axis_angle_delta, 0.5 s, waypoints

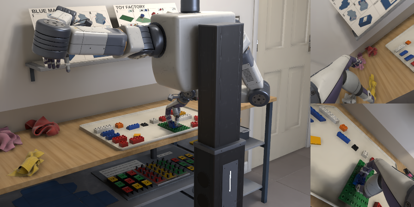R 402 -191 36, 2 -2 -100, 100 4 2, 25, tips 15 26 124, 23 66 125, 6 66 125, -10 43 56, -22 42 51. L 380 380 397, 0 0 -100, -100 0 0, 96, tips 15 12 123, 21 -106 124, 4 -106 125, -13 -107 122, -28 -104 102. Base. Camera -1052 956 658, 78 -56 -27, -59 -81 -3

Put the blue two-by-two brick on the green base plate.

right position: 0.0 -0.2 -0.2; gripper: 1.0; thumb: 0.3 3.4 -1.3; index: -0.2 -1.8 -0.6; middle: 0.0 -1.7 -0.7; ring: 0.0 0.0 0.0; little: 0.0 0.0 0.0
left position: 0.0 0.1 0.0
base: 0.0 0.0 0.0
